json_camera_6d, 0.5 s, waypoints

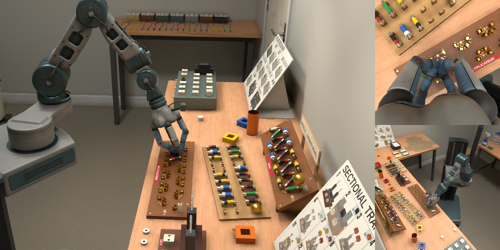R -35 81 1541, 39 91 17, -91 40 -10, 3, tips 0 -11 157, 12 0 157, 0 11 156, -12 0 156. Base. Camera 794, 1 -90 -44
{"arm": {"position": [-0.035, 0.081, 1.541], "rotation": [0.157, 0.119, -0.980, -0.909, 0.405, -0.096], "gripper": 0.003, "thumb": [0.000, -0.011, 0.157], "index": [0.012, 0.000, 0.157], "middle": [0.000, 0.011, 0.156], "ring": [-0.012, 0.000, 0.156]}, "base": [0.000, 0.000, 0.000]}

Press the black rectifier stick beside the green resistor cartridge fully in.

{"arm": {"position": [-0.020, 0.050, 1.518], "rotation": [0.213, 0.153, -0.965, -0.899, 0.417, -0.132], "gripper": 0.008, "thumb": [0.000, -0.016, 0.157], "index": [0.015, 0.000, 0.156], "middle": [0.000, 0.015, 0.156], "ring": [-0.016, 0.000, 0.156]}, "base": [0.000, 0.000, -0.001]}
